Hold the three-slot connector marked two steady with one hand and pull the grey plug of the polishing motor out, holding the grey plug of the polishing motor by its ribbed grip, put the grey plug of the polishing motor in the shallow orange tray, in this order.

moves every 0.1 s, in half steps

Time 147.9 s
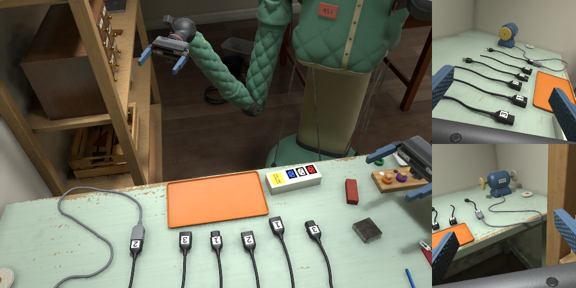C544 R444645487466507406406490534110e526746564 L584650373408507461461502592110e754649434

R499498502500500500460 L499496502500500500460
R498500494502500499460 L486498502504500499460
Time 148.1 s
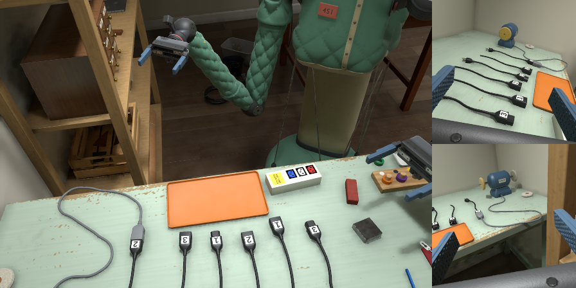C544 R443645487466507406406490534102e526746565 L584650373408507461461502592098e754649434

R498504478502498499460 L467500501509498495460
R497508459506498500463 L441504498514496492467
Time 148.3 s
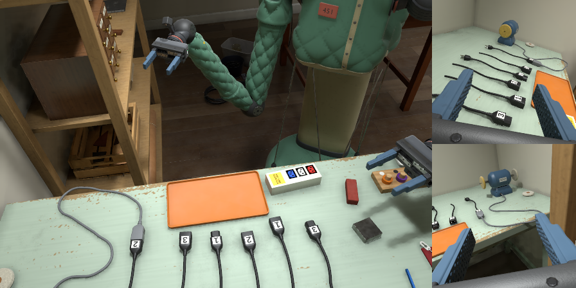C544 R443646484466508406406490533060e525745564 L579651373409511461461499592070e751649431

R494510443508496500500 L421506494520494490500
R493512433510496499500e478490461 L405506494526494488500
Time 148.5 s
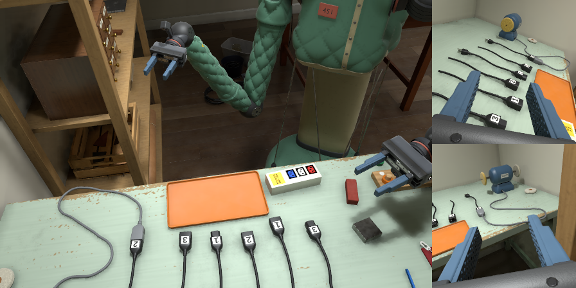C544 R443647477468512406406489531055e523745561 L570652372410517460458493591054e744650425

R493514425511496501500e477488457 L394506495529492485500
R494514423511496501500e475488457 L390506495529490485500
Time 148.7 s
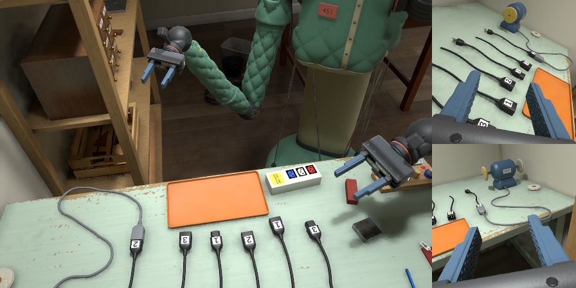C544 R442649468469516406405487529055e521744557 L559653371412526460455485588054e733652417

R495514424511494501500e473486458 L393508496529488485500
R496514422513494500500e475484455 L390506495529488485500
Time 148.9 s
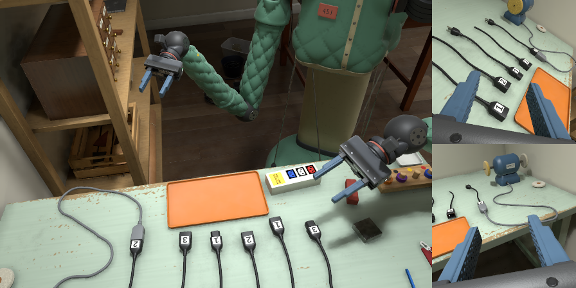C544 R441651459471520406405485527055e518742553 L547654370416535459451478584054e720654410

R495514424513494500500e475484457 L394506493527488486500e363522446
R494516423510494499500 L392508494527486486500
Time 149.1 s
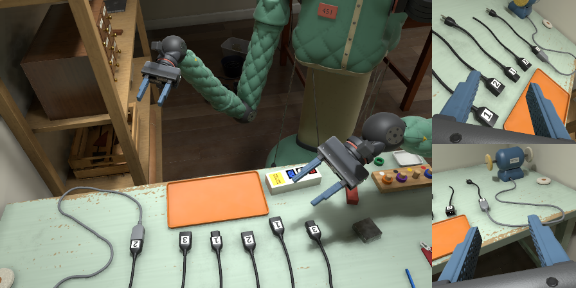C544 R441653451473524407404484524055e516741548 L536655369419543460446472579054e706656404

R494516423510494499500 L394510495527484486500
R494516423513496500500 L392508494525484486500
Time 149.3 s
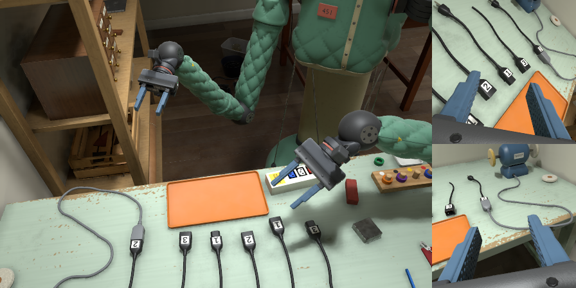C544 R440655442475528407404484521055e513739544 L525657368424551460440467573054e692657399

R495516424513494500500e476480455 L392510494525482484500
R497516424511494501500e482480451 L393510496525482484500
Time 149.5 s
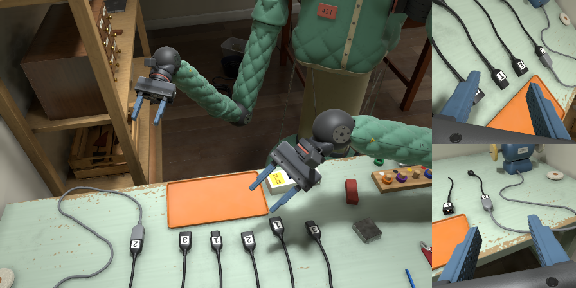C544 R439657434477532408403483518055e510737540 L513658367429559461434465566054e677657396

R496516422511494501500e480478454 L394510495525482486500
R496516422511494501500e476476455 L394512493525480486500
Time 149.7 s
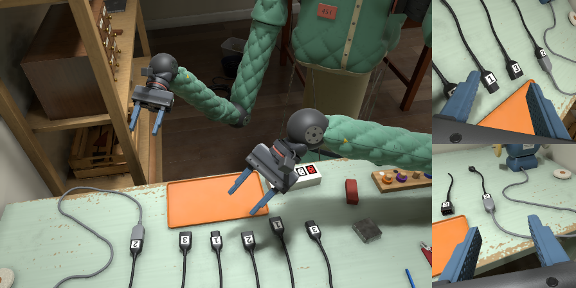C544 R439659425478536409403481516055e508735535 L502660366435566462428462558054e662656394

R496518422510494499500e479476456 L396512493523480485500
R498522421510494499500e481476456 L394514495521478486500
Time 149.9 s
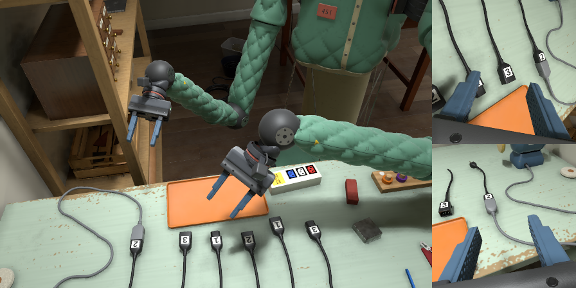C544 R438661416481539410403481513055e506733531 L490662365442573464422462549054e647654394

R497520424511494501500e481474456 L396516495521478486500
R497522426511494501500e481474458 L398518494521478486500
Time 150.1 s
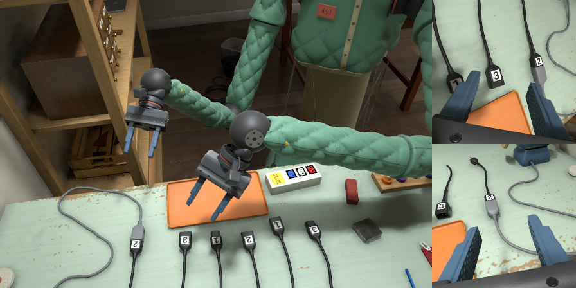C544 R438664408482543411402480510055e504730527 L479664364449579465416463539054e633652395

R499522425511494501500e481472458 L400520494519478486500
R500526427510494499500e483472457 L403522495516476485500
